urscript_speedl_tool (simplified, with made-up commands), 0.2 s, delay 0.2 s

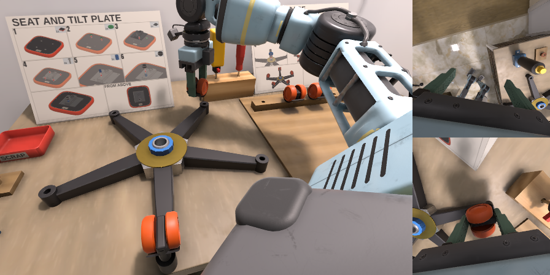R -26 268 543, -1 100 -1, 43 2 90, 57. L -438 89 -79, 0 100 1, 21 -1 98, 110. Base. Head -52 40. Camera 363, 0 65 76, 100 0 0

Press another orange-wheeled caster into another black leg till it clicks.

right: speedl(in_tool([-0.021, 0.006, 0.015, 0.00, 0.00, 0.00]), a=5)
right: rq_move(146)
left: speedl(in_tool([0.000, 0.000, 0.000, 0.00, 0.00, 0.00]), a=5)
left: rq_move(0)
set_base([0.000, 0.000, 0.00])
set_head([0.00, 0.00])
